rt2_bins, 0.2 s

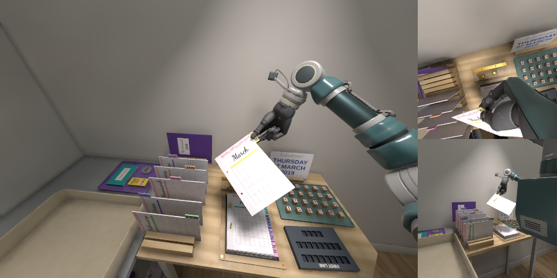R 551 -159 322, -32 77 -55, 42 -40 -81, 0, tips 14 40 124, 23 51 126, 6 54 125, -10 42 56, -22 42 51. Base. Camera 143 -4 580, 84 0 -55, 0 -100 0

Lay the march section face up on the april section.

0 115 105 93 146 151 104 255 128 128 128 128 128 128 128 128 128 128 128 128 128 128 128 128 128 128
